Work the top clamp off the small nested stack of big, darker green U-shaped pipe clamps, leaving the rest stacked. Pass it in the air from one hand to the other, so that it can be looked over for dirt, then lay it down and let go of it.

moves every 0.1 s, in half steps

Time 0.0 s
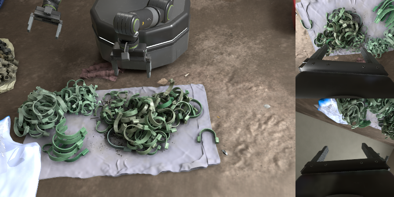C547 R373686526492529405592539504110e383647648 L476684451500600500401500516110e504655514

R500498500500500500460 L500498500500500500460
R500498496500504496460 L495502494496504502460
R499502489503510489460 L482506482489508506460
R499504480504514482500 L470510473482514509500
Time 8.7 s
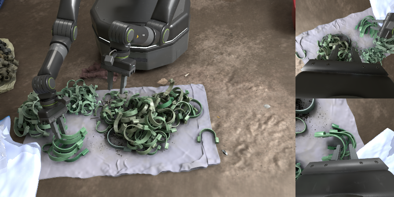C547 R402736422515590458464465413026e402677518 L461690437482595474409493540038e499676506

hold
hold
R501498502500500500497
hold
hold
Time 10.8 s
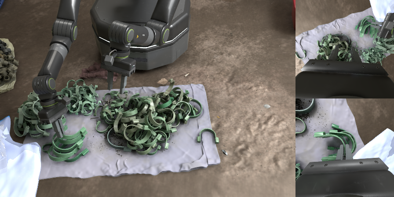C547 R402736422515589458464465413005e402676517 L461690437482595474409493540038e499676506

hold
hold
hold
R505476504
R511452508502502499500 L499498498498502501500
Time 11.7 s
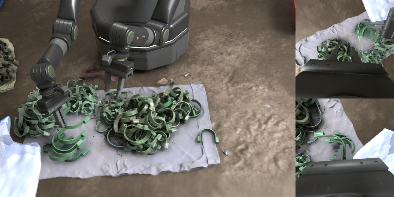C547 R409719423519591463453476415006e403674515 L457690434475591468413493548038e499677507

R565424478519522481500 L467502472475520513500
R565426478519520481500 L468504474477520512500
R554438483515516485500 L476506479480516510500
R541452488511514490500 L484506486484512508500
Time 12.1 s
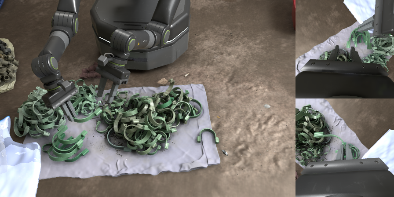C547 R423704418526593473439494421006e409659505 L450691428462582458421495561038e500680509

R521474493505508493500 L492504493
hold
L501498502
R499498503500500500500 L501498502
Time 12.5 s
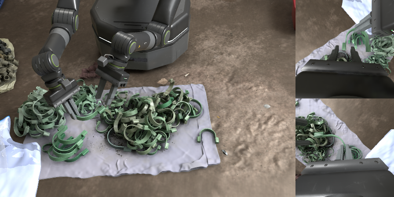C547 R425701417528592474436498423006e410656504 L449692427459580456423495564038e500681510

L500502500
L495516494501502502500
L489532488
L488538486
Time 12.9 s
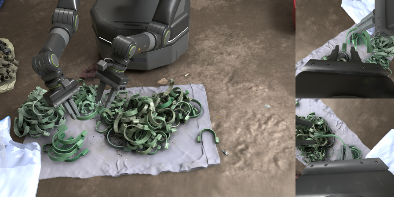C547 R425700417528592474436498423006e410656504 L448696425458580457424495564038e500680509

L488534490
L493520495
hold
hold
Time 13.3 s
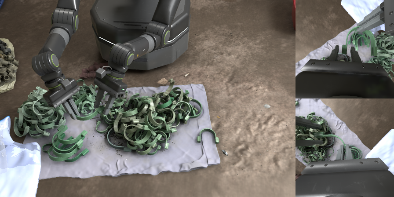C547 R425700417528592474436498423006e410656504 L446701424458580457424494564038e500680509

L501496502501500502497
L501498502
hold
L500498500498500501497
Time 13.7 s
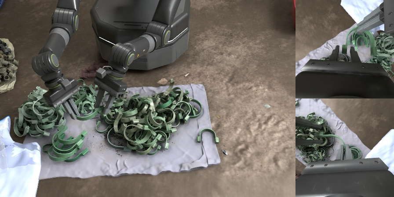C547 R425700417528592474436498423006e410656504 L446701424457580457424494564035e500680509

hold
L501498502500500500497
hold
L500498500500500500497
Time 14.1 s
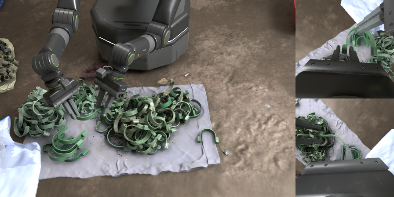C547 R425701417528592474436498423006e410656504 L446701424457580457424494564029e500680510

hold
L501498502500500500497
L501498502
L500498500500500500497
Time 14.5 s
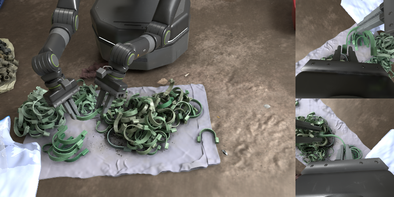C547 R425700417528592474436498423006e410656504 L446701424457580457424494564023e500680509

L500498500
L501498502500500500497
hold
L500498500500500500497
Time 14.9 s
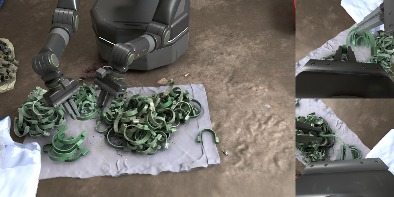C547 R425700417528592474436498423006e410656504 L446701424457580457424494564017e500680509

hold
L500498500498500501497
hold
L499498503500500500497
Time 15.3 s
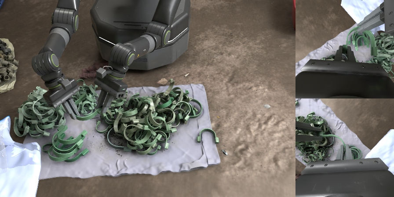C547 R425701417528592474436498423006e410656504 L446701424458580457424494564015e500681510

hold
L498498501500502500497
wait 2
R503498501500500500520
hold
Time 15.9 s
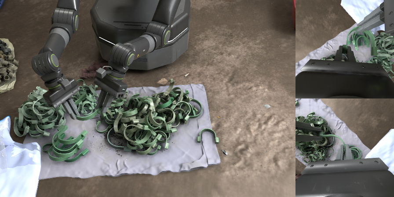C547 R425701417528592474436498423006e410656504 L446701424457580457424494564015e500680509

hold
hold
hold
hold
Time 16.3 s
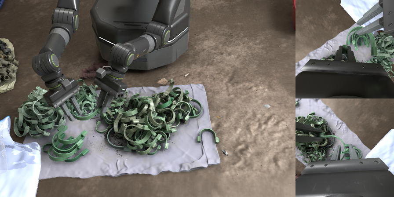C547 R425701417528592474436498423026e410656504 L446701424457580457424494565015e500680509

R497494504
R489476510
R479460516 L507498501500498500500
R461452525500502500500 L533500508500496500500
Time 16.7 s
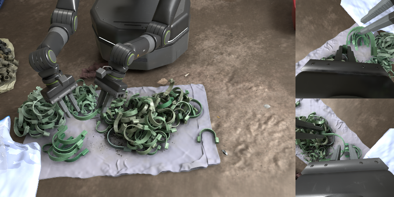C547 R424697418528592474436498423026e408657504 L446701424457580457424494565015e500680509

R446452530500504500540 L564504514500494500500
R430460534500506500540 L585508517500490500500
R425466537500506500540 L597510517499488498500
R430472534500504500540 L600512520499488498500
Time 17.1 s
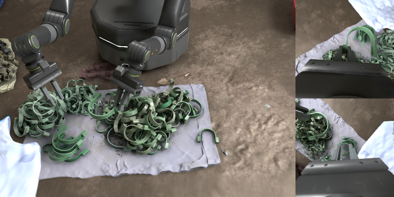C547 R408687426527592473433498426033e397662509 L464703427461580454419495559015e510689514

R446478526500504500540 L600514520500488500500
R469488514500502500540 L600516520500488500500
R491496505502500499540 L600516520501490497500
R501498502500500500534 L600516520501490497500
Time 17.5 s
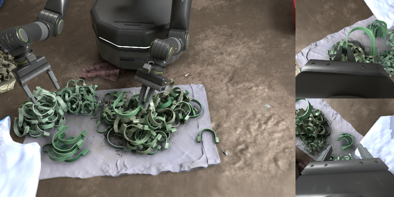C547 R401684429527592473432499427090e392662511 L487706432466580451415495552015e524697520

L600516520500488500500
L600518520500488500500
R500498500 L600520518499488498500
L600520518499488498500
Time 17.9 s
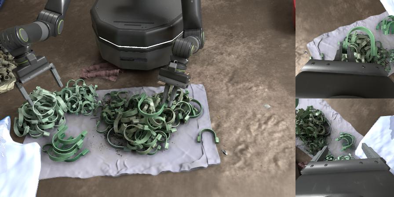C547 R401684429527592472431498427110e392662511 L509711436471580448410496544015e543700526

L600520520500488500500
L599522521500488500500
L598524519501488497500
L600526518501488497500
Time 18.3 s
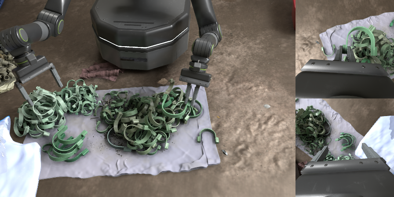C547 R401684429527592472432498427110e392662511 L531716440477581446407497535015e563699535

L599526521500490500500
L599526521500490500500
L598528519499488498500
L596530520499488498500
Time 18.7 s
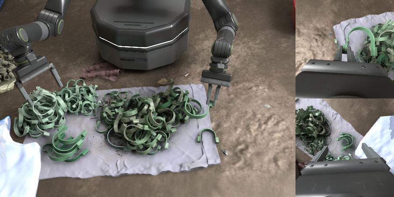C547 R401684429527592472432498427110e392662511 L553722444482581444404497527015e581694544

L596532520499488498500
L595534518499488498500
L593536519499488498500
L592540520499488498500
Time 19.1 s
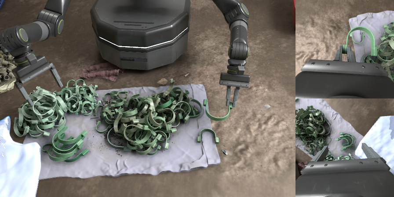C547 R401684429527592472431498427110e392662511 L574730449488581442402498519015e593687552

L591546518502488499500
L585554517502488499500
L576560517499488498500
L557562513499490498500
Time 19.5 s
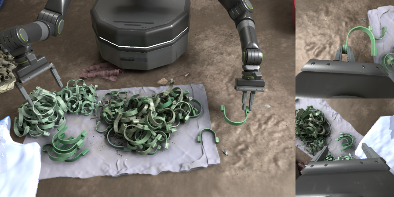C547 R401684429527592472431498427110e392662511 L593743452493581442400499510015e596685556

L537556510499492498500
L518532504
L505508502
hold
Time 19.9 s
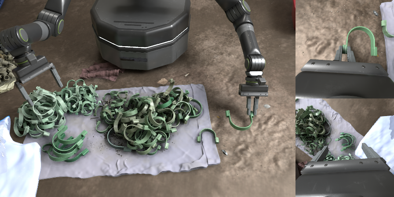C547 R401684429527592472431498427110e392662511 L598751454496581441400499506015e594687556

hold
hold
hold
L497496499
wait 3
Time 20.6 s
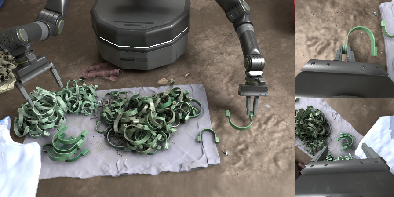C547 R401684429527592472431498427110e392662511 L598751454496581441400499506015e594687556

L500508500
L501518502497500499500
L501522502
L501520502497502499500
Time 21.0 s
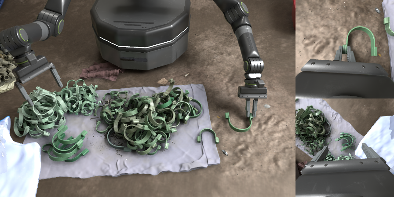C547 R401684429527592472431498427110e392662511 L598755454496580440400500507015e592689556

L500512500
L501506502
L500502500
hold
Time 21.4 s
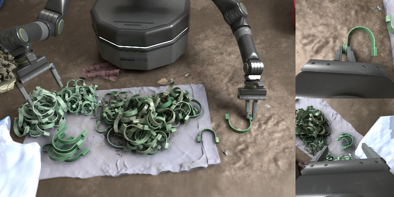C547 R401684429527592472431498427110e392662511 L598757454496580440400500507015e591689555

hold
hold
L501498502500500500518
hold
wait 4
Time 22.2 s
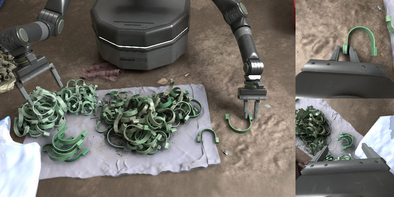C547 R401684429527592472431498427110e392662511 L598757454496580440400500507033e591689555

hold
hold
L500484504
L499464512
L501446520
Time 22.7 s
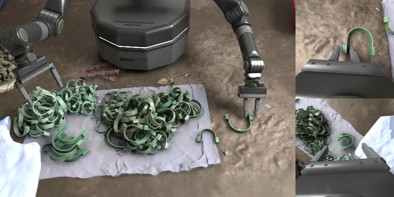C547 R401684429527592472432498427110e392662511 L598753455496580440400500507033e593688558

L504434525
L504424529498500501540
L504416534498500501540
L503420532500500500540
